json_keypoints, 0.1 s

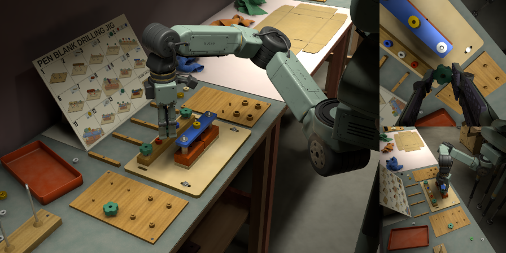R 646 108 994, 1 0 -100, -68 73 0, 34. Base. Camera 58 921 1668, 44 -70 -56, -86 -52 -3
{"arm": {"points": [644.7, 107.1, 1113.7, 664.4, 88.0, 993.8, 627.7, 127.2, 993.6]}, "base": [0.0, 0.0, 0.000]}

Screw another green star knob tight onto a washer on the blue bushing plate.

{"arm": {"points": [620.4, 80.1, 1118.9, 628.4, 73.9, 998.9, 612.8, 86.3, 998.9]}, "base": [-0.1, 0.0, 0.000]}
